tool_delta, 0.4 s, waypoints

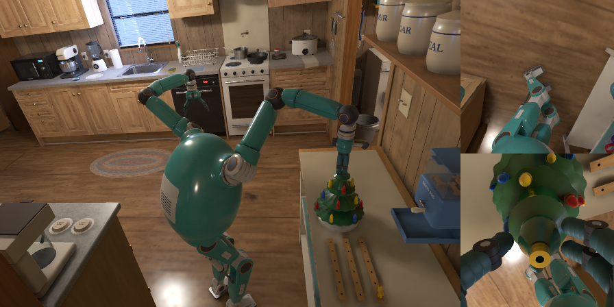R 369 720 968, 0 100 0, -39 0 -92, 41, tips 0 -30 145, 12 29 146, -12 29 146. L -302 730 1722, 0 100 0, 99 0 11, 126, tips 0 75 145, 12 -74 147, -12 -74 147. Base. Camera 1000, -6 53 85, 99 12 0

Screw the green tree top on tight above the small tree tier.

R500501500500500445500t500501500i500500500m500500500 L500500501500500500500 B500500500
